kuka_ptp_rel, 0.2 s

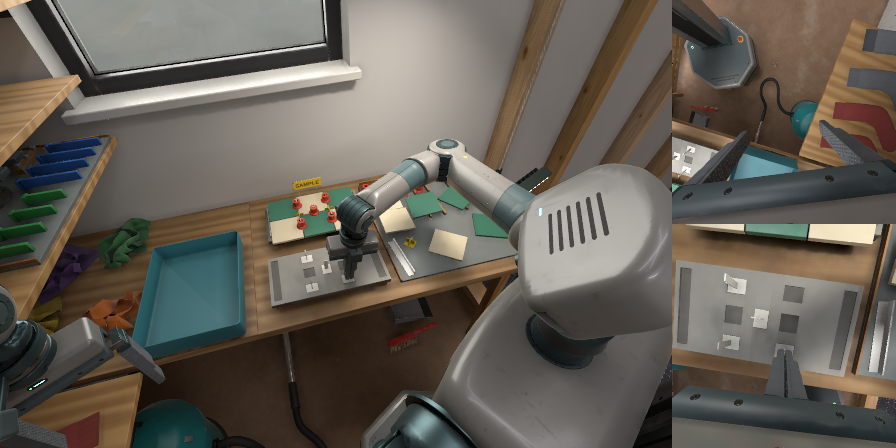R joints 84 27 -87 122 -101 92 122, 503 -61 68, 11 2 -99, -46 -88 -7, 1. L joints -5 120 16 112 121 -88 27, 435 479 315, 0 0 -100, 0 100 0, 128. Torso joints 609. Base. Camera 88 289 817, 56 -43 -70, -65 -75 -6

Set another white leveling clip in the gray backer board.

R: PTP_REL {A1 -0.03, A2 -0.16, A3 0.06, A4 -0.42, A5 0.79, A6 0.19, A7 -0.26}
R: GRIP(0.3)
